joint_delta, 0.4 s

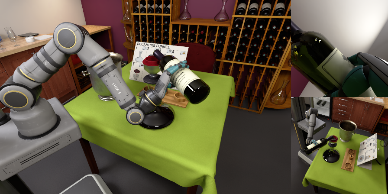R joints 26 47 -23 107 -5 -102 36, 507 -335 353, 96 -27 1, -5 -16 99, 68, tips 12 0 104, 18 86 105, 3 75 106. Torso joints 554. Base. Camera 71 -647 611, 53 64 -55, 75 -66 -4

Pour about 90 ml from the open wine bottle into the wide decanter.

R496490480496476504492485t502540495i499480503m501486498 B500500500
